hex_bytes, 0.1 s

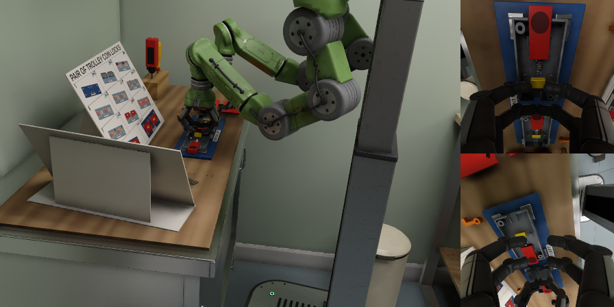R -11 547 1571, -7 99 -15, 93 1 -38, 28, tips 18 -22 130, 18 22 130, -18 22 130, -18 -22 130. L -61 574 1436, 0 99 11, -99 -1 12, 16, tips 18 16 131, 18 -16 131, -18 -8 127, -18 6 127. Base. Camera 621, 3 41 91, 100 -6 0

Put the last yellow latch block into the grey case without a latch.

800800800800800800C668008008008008008008008008008008008008007FB827800800800FE0800800800800800800800800800800800800800800800
